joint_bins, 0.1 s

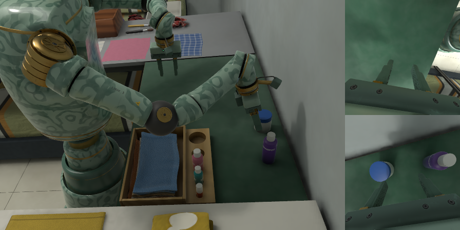R joints 62 20 -47 70 73 -109 77, 632 -196 860, 26 -4 -97, -16 -99 0, 75. L joints 79 31 -84 121 114 -117 28, 376 90 908, 0 1 -100, -99 17 0, 45. Torso joints 309. Base. Camera 343 -954 1537, 2 78 -63, 99 -11 -10

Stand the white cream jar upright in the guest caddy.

128 128 128 128 128 128 128 174 128 128 128 128 128 128 128 104 128 128 128 128
